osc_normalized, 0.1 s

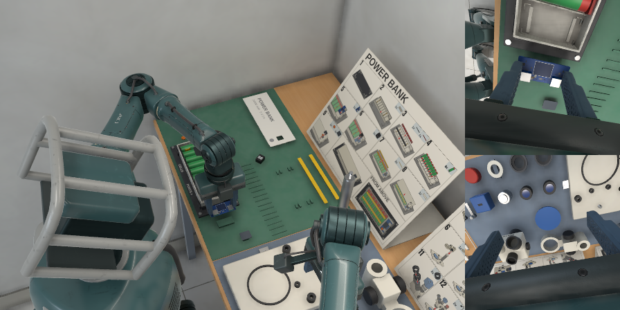R 376 -178 270, 0 0 -100, 0 100 0, 110. L 323 216 48, 1 -1 -100, 100 0 1, 52. Base. Camera 85 -511 1125, 23 61 -76, 93 -36 -1

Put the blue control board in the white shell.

[0.000, 0.000, 0.000, 0.000, 0.000, 0.000, -1.00, -0.003, 0.096, 0.005, 0.000, 0.000, 0.000, 0.20, 0.000, 0.000, 0.000]
